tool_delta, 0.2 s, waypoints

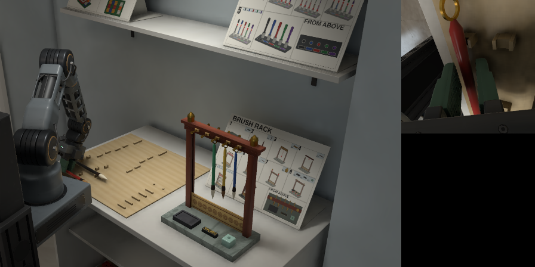R -518 958 1648, -29 90 -33, 59 45 67, 20. Base. Camera 986, 1 43 90, 100 -2 0

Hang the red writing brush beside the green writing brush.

R499500499500500500481 B500500500
